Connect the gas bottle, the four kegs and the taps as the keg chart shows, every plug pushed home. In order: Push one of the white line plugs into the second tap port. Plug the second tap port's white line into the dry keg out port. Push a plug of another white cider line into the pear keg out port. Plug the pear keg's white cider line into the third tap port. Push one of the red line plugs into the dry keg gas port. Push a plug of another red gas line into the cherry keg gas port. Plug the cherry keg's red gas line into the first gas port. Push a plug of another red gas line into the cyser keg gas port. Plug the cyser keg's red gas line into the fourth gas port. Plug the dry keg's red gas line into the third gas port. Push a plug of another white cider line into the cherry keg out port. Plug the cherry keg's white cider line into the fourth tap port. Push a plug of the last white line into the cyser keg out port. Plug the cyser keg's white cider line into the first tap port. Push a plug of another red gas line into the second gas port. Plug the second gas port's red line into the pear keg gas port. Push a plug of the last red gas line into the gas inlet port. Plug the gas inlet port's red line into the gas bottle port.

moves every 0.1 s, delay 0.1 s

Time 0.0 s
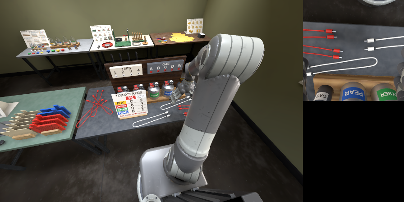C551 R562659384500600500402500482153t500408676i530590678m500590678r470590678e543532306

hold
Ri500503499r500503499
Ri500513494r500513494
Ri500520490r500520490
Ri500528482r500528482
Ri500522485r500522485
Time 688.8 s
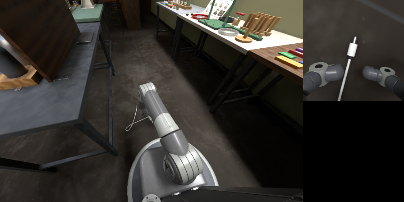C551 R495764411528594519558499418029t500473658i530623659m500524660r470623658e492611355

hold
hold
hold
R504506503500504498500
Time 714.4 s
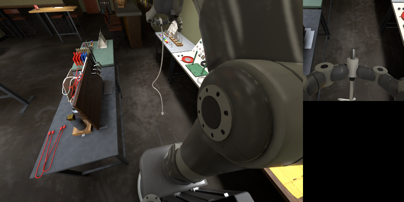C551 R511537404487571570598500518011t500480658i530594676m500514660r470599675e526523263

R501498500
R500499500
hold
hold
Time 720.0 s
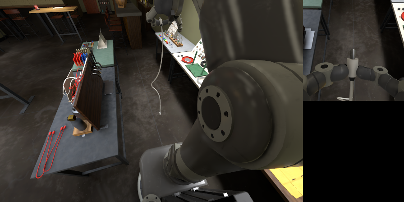C551 R512537404487571570598500518011t500480658i530594676m500514660r470599675e526523263

hold
hold
hold
hold
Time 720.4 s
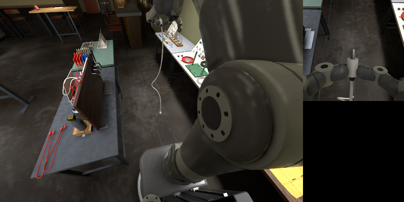C551 R512537404487571570598500518011t500480658i530594676m500514660r470599675e526523263

hold
hold
hold
hold
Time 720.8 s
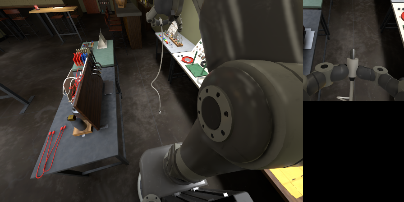C551 R512537404487571570598500518011t500480658i530594676m500514660r470599675e526523263

hold
B499500497
B497500491
B496500485
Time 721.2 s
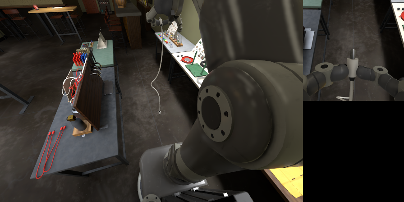C551 R512537404487571570598500518011t500480658i530594677m500514660r470599675e526523263

B494500479
R501500500 B492500472
B490500466
B488500461
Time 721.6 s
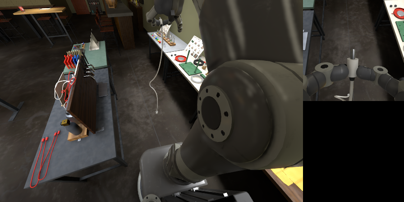C551 R512537404487571570598500518011t500480658i530594677m500514660r470599675e526523264

R501499500 B486501456
B485501450
B484501446
B483501442
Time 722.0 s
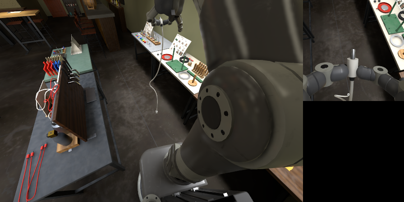C551 R512537404487571570598500518011t500480658i530594677m500514660r470599675e526523264

B481501438
R501500500 B480501433
B479501429
B478502426
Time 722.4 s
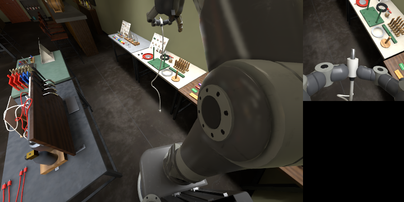C551 R512537404487571570598500518011t500480658i530594677m500514660r470599675e526523265

B477502423
B476502422
B475502421
B475502419
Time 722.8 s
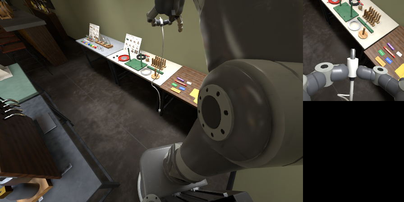C551 R512537404487571570598500518011t500480658i530594677m500514660r470599675e526523265

B475502418
B475502417
B475502416
B475502417
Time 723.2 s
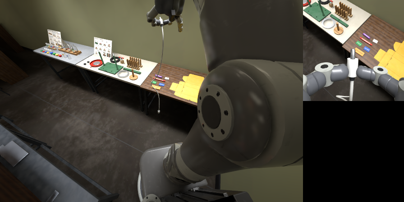C551 R512537404487571570598500518011t500480658i530594677m500514660r470599675e526523265

B475502418
B476502419
B476502421
R500500500 B477502423
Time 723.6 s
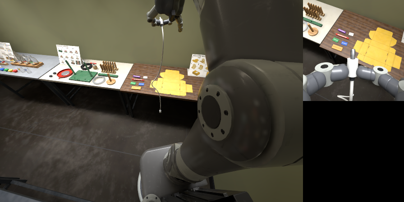C551 R512537404487571570598500518011t500480658i530594677m500514660r470599675e526523265

B478502426
B479502429
R499500500t500508496m500489495 B479502433
Rt500508495m500488494 B480502437
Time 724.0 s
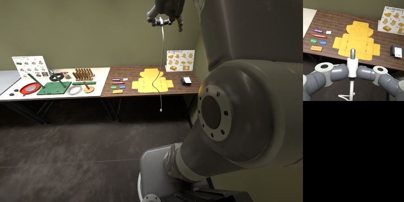C551 R512537404487571570598500518011t500480658i530594677m500514660r470599675e526523263

Rt500508496m500489495 B482502441
Rt500508495m500488493 B484502445
Rt500510495m500486492 B485502450
Rt500511494m500483491 B486501455
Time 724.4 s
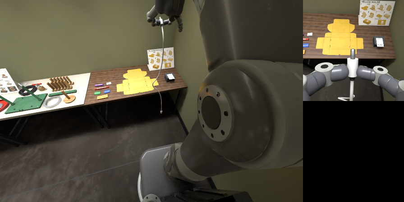C551 R512537404487571570598500519011t500481658i530594677m500514660r470599675e526523264

Rt500512493m500481489 B488501460
R499500500t500514492m500479487 B490501464
R499500501t500512493m500481489 B492501470
R499500500t500513492m500479487 B493501476
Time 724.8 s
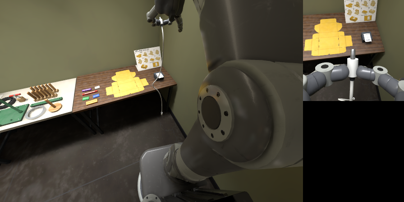C551 R512537404487571570598500518010t500481658i530594677m500514660r470599675e526523264

Rt500515492m500477486 B495501482
R499500499t500513492m500479487 B497501488
Rt500515492m500477486
B498501498
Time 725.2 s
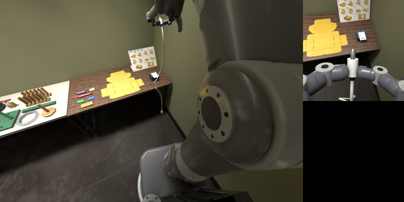C551 R512537404487571570598500518010t500481658i530594677m500514660r470599675e526523263

Rt500514492m500478487 B494501500
Rt500510494i500498501m500483490r500499500 B488501501
Rt500507496i500497501m500489494r500498501 B483501504
Ri500498500r500499500 B478501507
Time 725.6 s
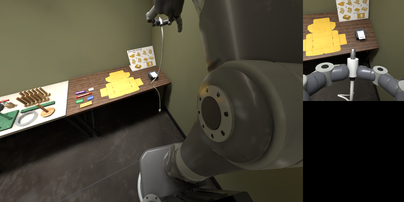C551 R512537404487571569598500518010t500481658i530594677m500514660r470598675e526523264

Rt500507496i500500499r500498500 B473501510
Ri500502499r500499500 B468500512
Rr500498501 B464500514
B459500513
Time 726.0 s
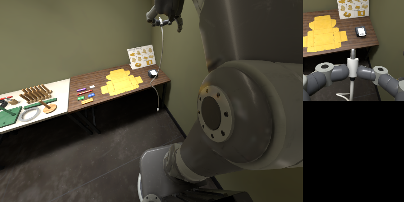C551 R512537404487571569598500518010t500481658i530593676m500515660r470596676e526523265

R500499500 B454499514
B450499515
B447498513
B443498513
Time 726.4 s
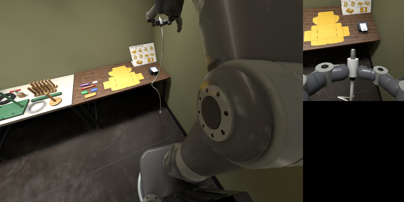C551 R512537404487571570598500518010t500481658i530594676m500515660r470595677e526523266

Ri500501500 B440498512
B437498511
B435498510
B432498509
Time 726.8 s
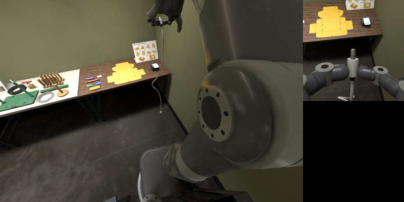C551 R512537404487571570598500518010t500481658i530595676m500515660r470595677e527523263

B431498508
B429498507
B428498507
B426498507
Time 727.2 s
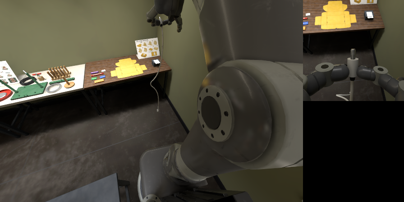C551 R512537404487571570598500518010t500481658i530595676m500515660r470595677e526523267

B426499506
B426499506
B427499508
B428499508
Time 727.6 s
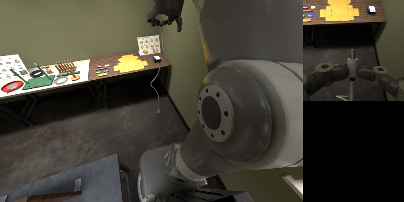C551 R512537404487571570598500518010t500481658i530595676m500515660r470595677e526523264

Rt500506497 B429499507
B431499507
B432499507
B434499507
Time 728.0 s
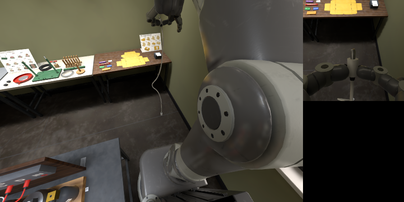C551 R512537404487571570598500518011t500481658i530595676m500514660r470595677e526523267

B437499506
B440499506
B443499506
B447499505
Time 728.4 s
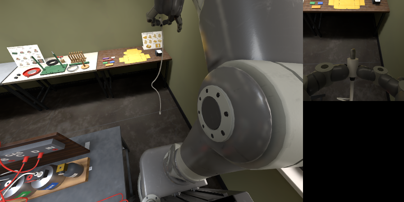C551 R512537404487571570598500518011t500481658i530595676m500514660r470595677e526523267

B451500504
B454500504
B459500505
Rm500488493 B463500504
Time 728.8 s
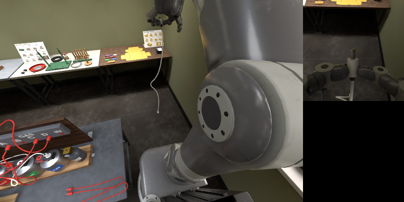C551 R512537404487571570598500518011t500481658i530595676m500514660r470595677e526523264

B468500503
B473500503
B478500503
B482500503
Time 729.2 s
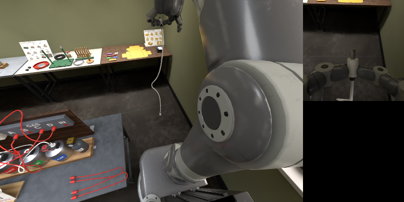C551 R512537404487571570598500518011t500481658i530595676m500514660r470595677e526523265

B488500502
B493500502
Rt500507496m500487493 B498500503
Ri500499500 B500500509
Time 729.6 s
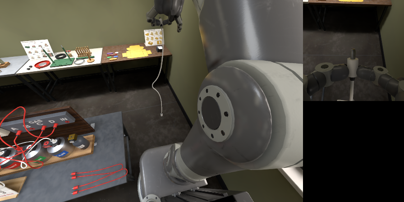C551 R512537404487571570598500518010t500481658i530595676m500514660r470595677e526523264

Rt500507497m500488494 B500500519
R499500499 B500500530
B500500539
Rt500508496i500501500m500486492 B500500548
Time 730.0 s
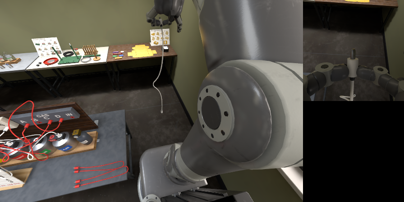C551 R511537404487571570598500518011t500481658i530594676m500514660r470595677e526523263

R499500500i500500501r500499500 B500500555
Rt500507496m500488493 B501500562
Ri500499500 B501500568
B500500573
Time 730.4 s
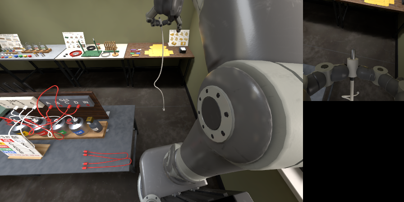C551 R511537404487571570598500518010t500481658i530594677m500514660r470593677e527523264

Rm500487493r500501499 B500500576
R499499499t500509495i500501499m500485491 B500500578
B500500579
Rt500507497m500488494 B500500578
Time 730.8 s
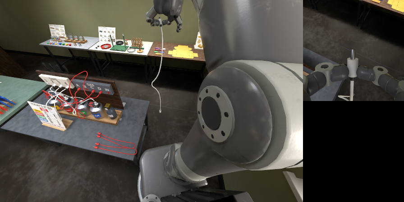C551 R511537404487571570598500518010t500481658i530594676m500514660r470594676e527523264

B500500576
B500500572
R501500500m500488493 B500500567
B500500561
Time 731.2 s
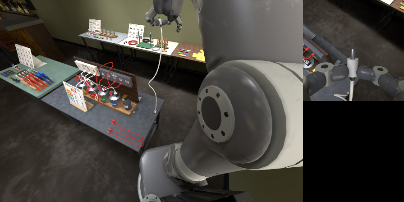C551 R511537404487571570598500518011t500481658i530594676m500514660r470594676e526523263

B500500554
B500500545
R501499500 B500500536
R502500500 B500500527
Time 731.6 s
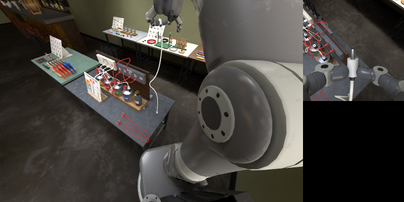C551 R511537404487571570598500518011t500481658i530594676m500514660r470594676e527523264

R502500500 B501500517
R502500500 B501500507
hold
hold
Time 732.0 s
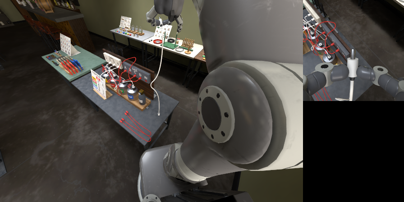C551 R512537404487571570598500518011t500481658i530594676m500514660r470594676e527523263

hold
hold
hold
hold
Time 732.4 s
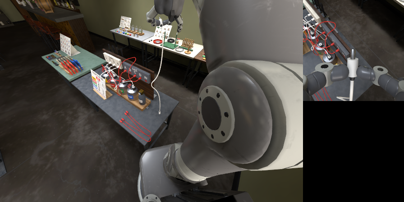C551 R512537404487571570598500518011t500481658i530594676m500514660r470594676e526523263

hold
hold
hold
hold
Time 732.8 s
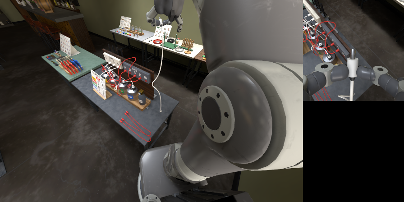C551 R512537404487571570598500518011t500481658i530594676m500514660r470594676e526523263

hold
hold
hold
hold
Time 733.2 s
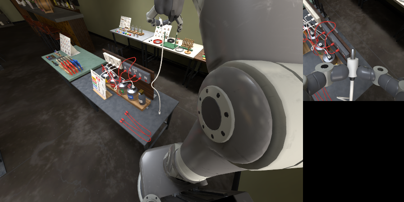C551 R512537404487571570598500518011t500481658i530594676m500514660r470594676e526523263

hold
hold
hold
hold
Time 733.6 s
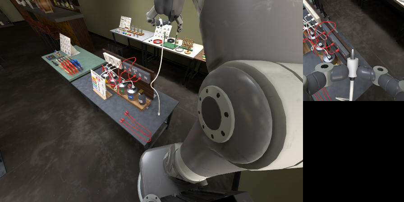C551 R512537404487571570598500518011t500481658i530594676m500514660r470594676e526523263

hold
hold
hold
hold
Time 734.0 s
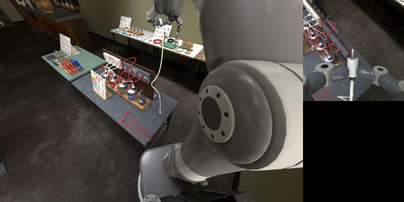C551 R512537404487571570598500518011t500481658i530594676m500514660r470594676e526523263

hold
hold
hold
hold
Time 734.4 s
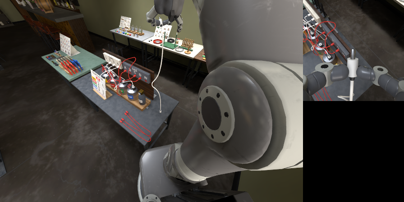C551 R512537404487571570598500518011t500481658i530594676m500514660r470594676e526523263

hold
hold
hold
hold
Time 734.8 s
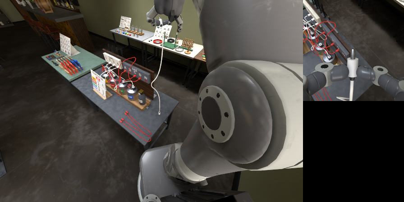C551 R512537404487571570598500518011t500481658i530594676m500514660r470594676e526523263

hold
hold
hold
hold
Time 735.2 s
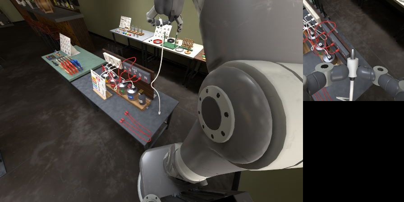C551 R512537404487571570598500518011t500481658i530594676m500514660r470594676e526523263

hold
hold
hold
hold
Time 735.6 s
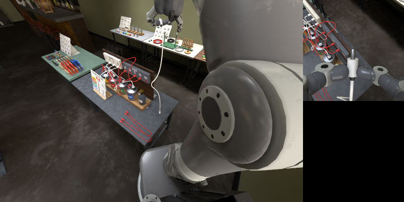C551 R512537404487571570598500518011t500481658i530594676m500514660r470594676e526523263

hold
hold
hold
hold
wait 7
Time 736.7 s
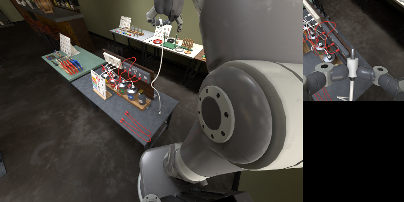C551 R512537404487571570598500518011t500481658i530594676m500514660r470594676e526523263

hold
hold
hold
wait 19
R497508498499500498500
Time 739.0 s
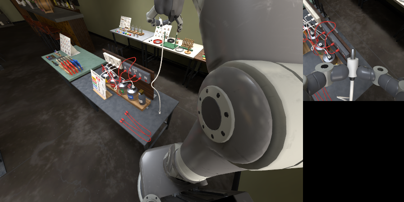C551 R512537404487571570598500518010t500481658i530594676m500514660r470594676e526523263

R493517495499499495500
R486527492497498490500
R481533489495498486500
R478536489494497484500t500509495m500486492
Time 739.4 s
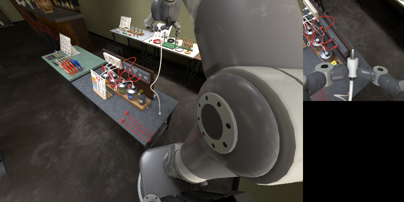C551 R508544402492573568598492520011t500481658i530594676m500514660r470594676e525523261

R477536489494495483500t500510494m500484491
R476536489493493482500t500512493m500482489
R475535489492492482500t500513493m500480488
R474534491491491482500t500514492m500478486
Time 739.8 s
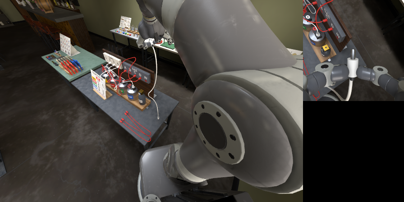C551 R499560397507579561591470529010t500481658i530594676m500514660r470594676e525523262

R474533492491490482500t500512493i500500501m500480488
R474532492492488483500i500499501m500481489r500499501
R474530492493487483500t500508496i500497502m500486493r500497502
R474528492493487484500t500506497m500489494r500498501
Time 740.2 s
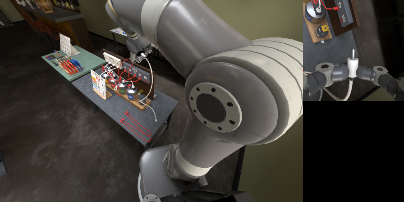C551 R488575393520583553574452547010t500481658i530595676m500514660r470594676e525523272

R473528494494486484500i500499500r500499500
R473527495495485484500i500501499r500501499
R473525495496485484500
R473523496497485485500
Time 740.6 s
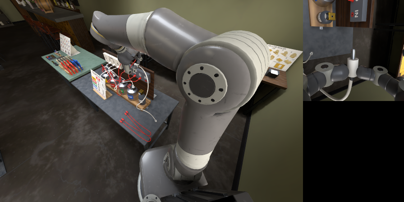C551 R475589390530581551545441567010t500481658i530593677m500514660r470593677e523526286

R474522498498484485500
R474522499499483485500
R474521499501483485500t500508496i500501500m500488493r500501500
R474520500502484485500t500509495m500485492
